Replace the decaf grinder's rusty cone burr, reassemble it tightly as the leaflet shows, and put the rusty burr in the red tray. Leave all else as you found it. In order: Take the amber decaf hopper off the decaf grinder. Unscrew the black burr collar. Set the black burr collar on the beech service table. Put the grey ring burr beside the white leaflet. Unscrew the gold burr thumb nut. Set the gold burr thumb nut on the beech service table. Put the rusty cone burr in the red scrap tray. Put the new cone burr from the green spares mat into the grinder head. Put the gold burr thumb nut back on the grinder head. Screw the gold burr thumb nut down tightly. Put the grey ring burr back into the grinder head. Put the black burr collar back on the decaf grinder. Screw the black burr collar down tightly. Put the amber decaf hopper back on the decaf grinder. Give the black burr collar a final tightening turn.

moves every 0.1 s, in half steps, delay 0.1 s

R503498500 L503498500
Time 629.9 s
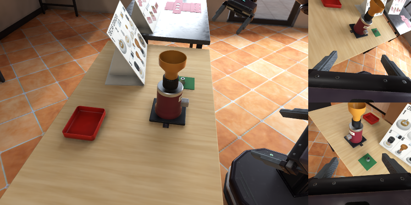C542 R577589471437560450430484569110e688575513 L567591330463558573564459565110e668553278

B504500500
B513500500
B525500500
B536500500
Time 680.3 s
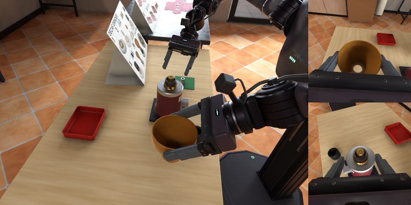C542 R522614420464561429411499545076e598561524 L510590325418556512515500599094e629555272

R486522472
R492518475
R497510487
hold
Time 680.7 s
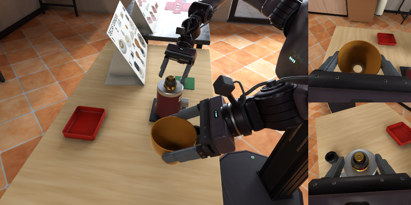C542 R519619415464560429411500545076e592560521 L510590324418556513515500599094e629555272

R503498500
hold
R502498499500500500460
R502498499500500500460
R501498502500500500460
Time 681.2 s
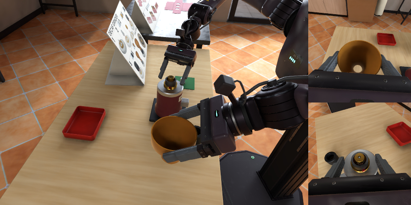C542 R519619414464560429411500545076e592560521 L510590324418556513515500599094e629555272

hold
R503498500500500500460
R503498500500500500460
R503500500500500500460
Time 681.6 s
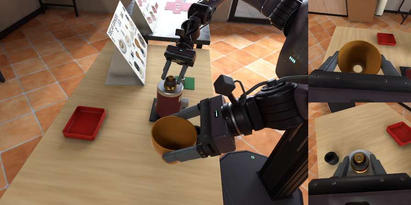C542 R519619414464560429411500545041e592560521 L510590324418556513515500599094e629555272

R503500500500500500490
R503496500500500500490
R503478500500500500490
R501456502
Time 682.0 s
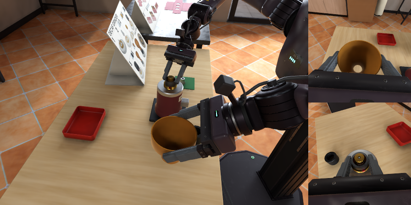C542 R519618414464560429411500545041e592560521 L510590324418556513515500599094e629555272

R501444502
R498444504
R482460522503504500500
R459484544503510500500
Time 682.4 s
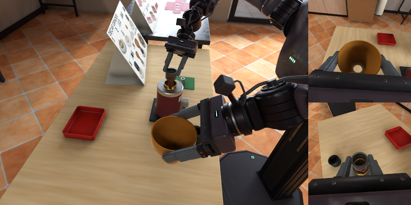C542 R518607415464560429411500545040e594558522 L510590324418556513515500599094e629555272

R442520564502516499500e502496499
R430548578503520497500e496502498
R425560582503520497500e489510496
R430568578502524499500e485514495
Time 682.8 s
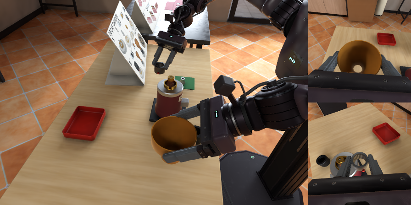C542 R504613430456563435417500556040e593559521 L510590324418556513515500599094e629555272

R438582563501534502500e478518490
R447598546501544502500e475526490
R461610529498548504500e467538484
R474608515495548507500e463538479
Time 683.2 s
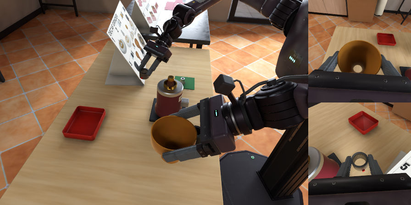C542 R490633442441563450436500576040e588565519 L510590325418556512515500599094e629555272

R487588506497534505500
R497564503498516504500
R503542500
R504526499
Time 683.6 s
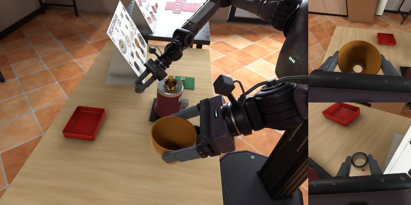C542 R487652444430560462453500588040e583570516 L510590324418556513515500599094e629555272

R503510497
hold
hold
R503500500502500499517
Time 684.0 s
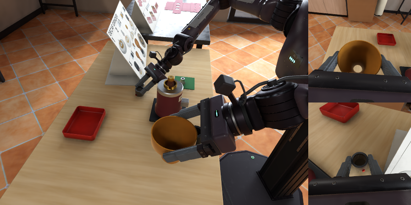C542 R487654444429560462453500588040e582571515 L510590324418556513515500599094e629555272

hold
hold
hold
hold
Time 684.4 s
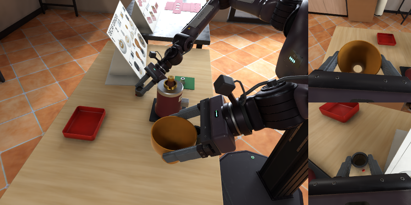C542 R487654444430561462453500588050e582571515 L510590324418556513515500599094e629555272

hold
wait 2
R508494503
R518484508
R525478513e528504520
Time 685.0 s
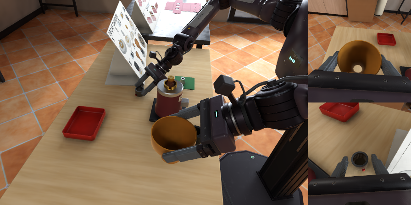C542 R488653444430561463453499588057e584570517 L510590324418556513515500599094e629555272

R529474515
R539464514491508492500
R548446509477524477500
R551440500465540464500
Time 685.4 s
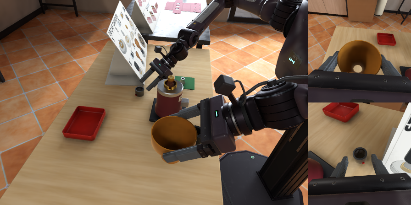C542 R495646447431562463457506590057e594570523 L510590325418556513515500599094e629556272

R546436489456554453500
R544438483452564446500
R542438481452570446500
R541438480457574448500
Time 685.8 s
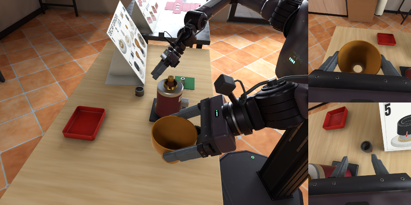C542 R505633445440573468506544590057e595567523 L510590324418556513515500599094e629556272

R542438481461578449500
R544438480462580451500
R540442476465584451500
R534448472469586453500e443456457
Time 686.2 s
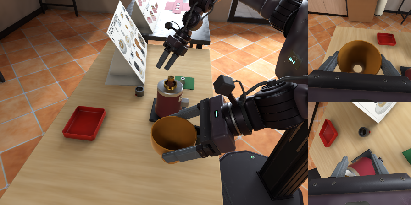C542 R514619441453585475568553551057e587560518 L510590324418556513515500599094e629556272

R528456468472592453500e445436447
R522464462474596456500e453416438
R515474457480598459500e459404424
R508478455484602461500e466402413
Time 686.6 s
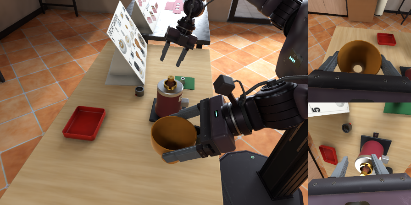C542 R519611434470594484594527481057e578543506 L510590324418556512515500599094e629555272

R504484454488604462500e472410402
R502490453494604466500e470434399
R497492452498604470500e470452393
R497494452502604472500e471468395
